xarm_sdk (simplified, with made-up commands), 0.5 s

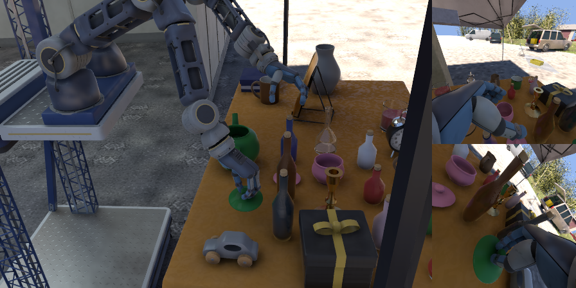R 727 -406 90, 1 0 -100, 92 -39 0, 10, tips 14 26 104, 18 48 105, 3 51 106, -11 44 103. L 832 -189 235, 0 -77 -64, -100 0 1, 66, tips 13 0 104, 18 -78 105, 3 -78 105, -10 -79 103. Camera 782 -1202 699, -13 85 -51, 99 11 -7
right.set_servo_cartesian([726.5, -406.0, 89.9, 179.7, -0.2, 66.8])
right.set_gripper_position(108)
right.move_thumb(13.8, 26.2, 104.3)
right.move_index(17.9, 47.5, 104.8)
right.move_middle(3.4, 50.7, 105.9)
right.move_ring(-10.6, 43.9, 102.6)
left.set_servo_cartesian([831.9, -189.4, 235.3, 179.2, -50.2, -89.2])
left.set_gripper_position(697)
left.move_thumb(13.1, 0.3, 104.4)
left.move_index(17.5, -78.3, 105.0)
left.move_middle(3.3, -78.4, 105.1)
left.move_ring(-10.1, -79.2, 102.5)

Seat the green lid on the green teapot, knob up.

right.set_servo_cartesian([712.4, -322.3, 170.6, 180.2, -0.1, 87.4])
right.set_gripper_position(0)
right.move_thumb(12.7, 37.8, 101.2)
right.move_index(16.9, 41.3, 102.3)
right.move_middle(3.4, 42.1, 102.2)
right.move_ring(-10.6, 42.9, 102.6)
left.set_servo_cartesian([832.1, -189.1, 235.3, 179.3, -50.2, -89.2])
left.set_gripper_position(698)
left.move_thumb(12.9, 0.1, 104.4)
left.move_index(17.5, -78.9, 105.7)
left.move_middle(3.3, -78.0, 105.2)
left.move_ring(-10.0, -78.7, 102.2)
